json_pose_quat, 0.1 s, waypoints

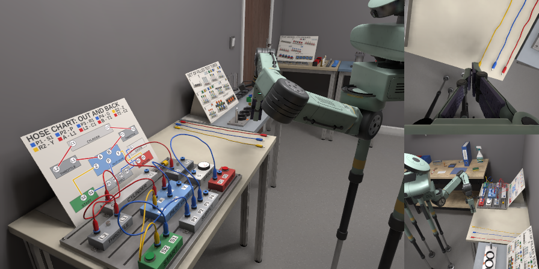R 521 -226 165, 6 -13 -99, -14 -98 12, 1. Base. Camera 743 890 579, 0 -92 -40, -100 1 -3
{"arm": {"position": [0.521, -0.226, 0.165], "rotation": [0.061, 0.995, -0.068, 0.035], "gripper": 0.001}, "base": [0.000, 0.000, 0.000]}

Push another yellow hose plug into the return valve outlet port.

{"arm": {"position": [0.501, -0.256, 0.135], "rotation": [0.058, 0.984, -0.151, -0.069], "gripper": 0.024}}
